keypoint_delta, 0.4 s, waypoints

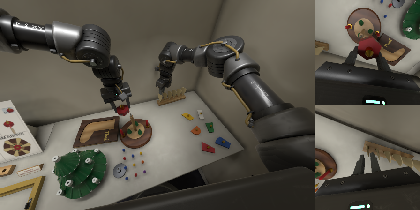R 29 478 566, -13 99 11, 63 0 78, 18. L -170 383 335, 0 100 0, -91 0 -41, 51. Base. Camera 607, 0 74 68, 100 0 0

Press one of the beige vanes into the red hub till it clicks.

R497525504498500500497500501 L523504501510500503492500495 B500500500
